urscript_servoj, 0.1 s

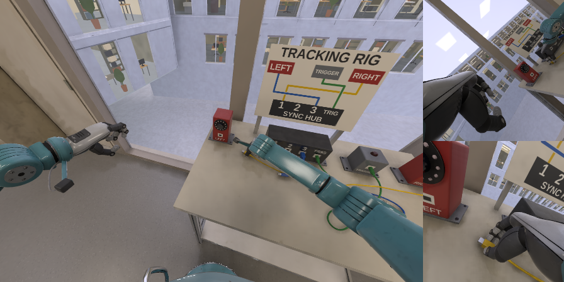R joints 46 26 -56 84 11 -73 92, 588 -175 17, 17 23 -96, 81 -59 0, 13, tips 15 33 124, 24 60 125, 6 60 125. L joints -11 76 5 126 63 -17 3, 467 291 218, 52 -24 -82, -66 50 -56, 16, tips 17 -25 107, 17 -68 108, 6 -43 74. Torso joints 363. Base. Head 0 46. Camera 130 1 570, 70 0 -72, 0 -100 0
servoj([0.8057, 0.4489, -0.9807, 1.4701, 0.1906, -1.2676, 1.5979]) # right
rq_move(221) # right
set_thumb([0.015, 0.033, 0.124]) # right
set_index([0.024, 0.060, 0.125]) # right
set_middle([0.006, 0.060, 0.125]) # right
servoj([-0.1962, 1.3254, 0.0800, 2.2000, 1.1024, -0.2970, 0.0566]) # left
rq_move(213) # left
set_thumb([0.017, -0.025, 0.107]) # left
set_index([0.017, -0.068, 0.108]) # left
set_middle([0.006, -0.043, 0.074]) # left
set_torso([0.363])
set_base([0.000, 0.000, 0.0000])
set_head([0.0015, 0.8023])

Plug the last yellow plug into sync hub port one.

servoj([0.7273, 0.5036, -0.9367, 1.5255, 0.1639, -1.1222, 1.6732]) # right
rq_move(255) # right
set_thumb([0.015, 0.037, 0.123]) # right
set_index([0.023, 0.058, 0.125]) # right
set_middle([0.006, 0.059, 0.125]) # right
servoj([-0.1919, 1.3272, 0.0751, 2.1978, 1.1041, -0.2958, 0.0561]) # left
rq_move(212) # left
set_index([0.017, -0.068, 0.107]) # left
set_middle([0.006, -0.044, 0.074]) # left
